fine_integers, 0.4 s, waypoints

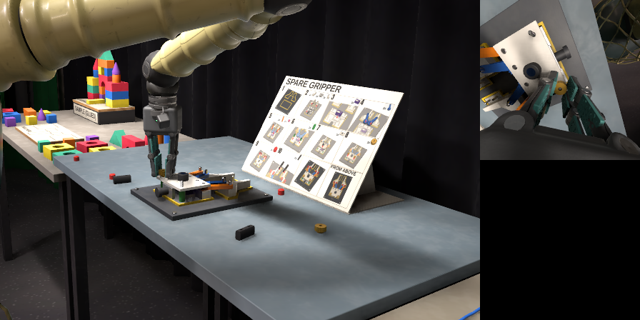R 539 -86 74, 0 0 -100, -66 75 0, 19. Base. Camera -122 -1125 408, 63 73 -25, 76 -65 2
53866,-8570,7352,-11155,29334,46,1942,0,0,0

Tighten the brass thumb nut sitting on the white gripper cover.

53932,-8509,7428,1215,31354,31,0,1,1,-2
